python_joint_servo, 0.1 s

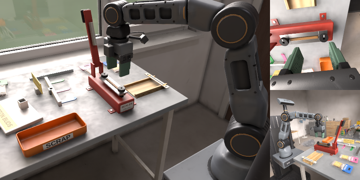R joints -26 15 86 0 80 110, 466 196 147, -1 0 -100, -99 -11 1, 61. Torso joints 240. Camera -149 563 504, 69 -50 -53, -56 -83 5
arm.servo_j([-0.448, 0.260, 1.500, 0.005, 1.394, 1.912])
arm.gripper.move(0.061)
torso.move(0.240)

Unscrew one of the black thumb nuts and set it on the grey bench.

arm.servo_j([-0.451, 0.245, 1.550, 0.008, 1.358, 2.106])
arm.gripper.move(0.046)
